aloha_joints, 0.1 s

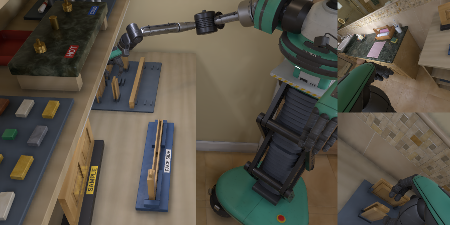R joints 17 60 2 72 33 -67 37, 467 -667 1016, 0 -3 -100, 63 -78 2, 38, tips 15 20 124, 24 74 126, 6 74 125, -10 40 66, -22 39 60. L joints 77 45 -42 111 60 -107 47, 480 183 1291, 0 0 -100, -100 0 0, 96, tips 15 12 123, 21 -106 124, 4 -106 125, -13 -107 122, -28 -104 102. Torso joints 388. Base. Camera 1088 294 1836, -51 -51 -69, -70 71 0
[1.339, 0.781, -0.736, 1.936, 1.043, -1.863, 0.815, 1.00, 0.015, 0.012, 0.123, 0.021, -0.106, 0.124, 0.004, -0.106, 0.125, -0.013, -0.107, 0.122, -0.028, -0.104, 0.102, 0.292, 1.048, 0.030, 1.260, 0.580, -1.172, 0.652, 0.40, 0.015, 0.020, 0.124, 0.024, 0.074, 0.126, 0.006, 0.074, 0.125, -0.010, 0.040, 0.066, -0.022, 0.039, 0.060, 0.388, 0.000, 0.000, 0.000]

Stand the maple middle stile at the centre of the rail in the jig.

[1.339, 0.781, -0.736, 1.936, 1.043, -1.863, 0.815, 1.00, 0.015, 0.012, 0.123, 0.021, -0.106, 0.124, 0.004, -0.106, 0.125, -0.013, -0.107, 0.122, -0.028, -0.104, 0.102, 0.280, 1.036, 0.032, 1.252, 0.583, -1.147, 0.648, 0.37, 0.015, 0.022, 0.124, 0.024, 0.071, 0.126, 0.006, 0.071, 0.125, -0.010, 0.040, 0.066, -0.021, 0.039, 0.060, 0.388, 0.000, 0.000, 0.000]
